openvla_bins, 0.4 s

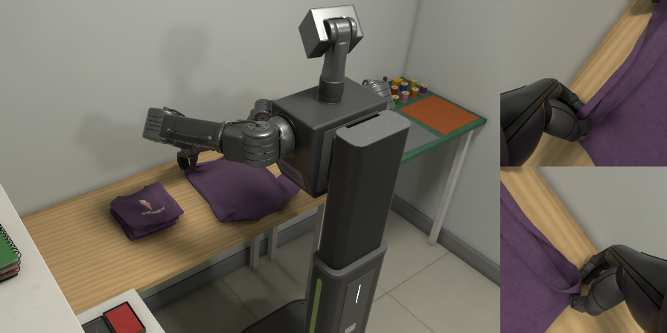R -22 -73 2061, 7 85 51, -77 -28 58, 25, tips 13 21 104, 18 58 105, 4 59 105, -10 59 102, -23 61 92. L -212 11 1932, -1 84 54, 35 50 -79, 0, tips 13 -34 103, 16 -46 105, 3 -45 104, -10 -42 103, -23 -44 92. Base. Camera 1181, 3 -81 -59

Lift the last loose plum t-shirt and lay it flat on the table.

117 116 134 132 124 130 96 128 126 128 128 130 128 128 130 128 128 130 128 128 131 128 128 128 128 128 128 128 0 128 128 128 128 128 128 128 128 128 128 128 128 128 128 128 128 128 128
